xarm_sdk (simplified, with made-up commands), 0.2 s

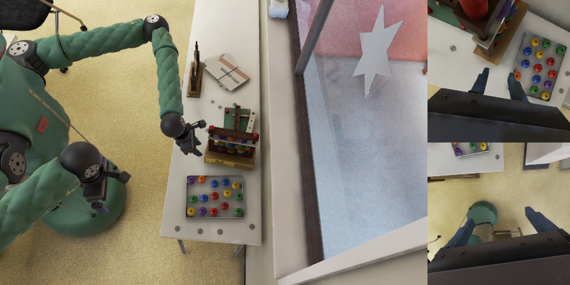R 470 -403 384, 0 0 -100, 0 -100 0, 110. L 753 -153 144, 42 1 -91, 1 -100 0, 41. Base. Camera 731 -736 1221, 7 49 -87, 99 -10 3
right.set_servo_cartesian([470.1, -403.2, 384.3, -179.9, 0.2, 0.1])
right.set_gripper_position(850)
left.set_servo_cartesian([753.1, -153.1, 143.8, -179.9, -24.7, 0.6])
left.set_gripper_position(320)
base.move(0.0, 0.0, 0.0)

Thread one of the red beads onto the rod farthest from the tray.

right.set_servo_cartesian([470.3, -403.4, 384.3, -179.9, 0.2, 0.0])
left.set_servo_cartesian([771.2, -212.2, 126.6, -179.9, -28.9, 2.1])
base.move(-0.1, 0.0, 0.0)
